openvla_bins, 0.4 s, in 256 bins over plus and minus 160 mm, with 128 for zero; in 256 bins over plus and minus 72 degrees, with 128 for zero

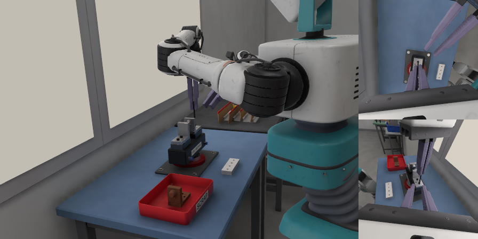R 118 -58 1293, -58 74 -35, -66 -17 73, 24. L 55 -51 1243, 6 96 28, 99 -2 -15, 4. Base. Camera 1355, -6 -96 -27

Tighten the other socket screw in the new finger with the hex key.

128 128 128 128 128 128 47 125 128 130 133 215 153 1 128 128 128
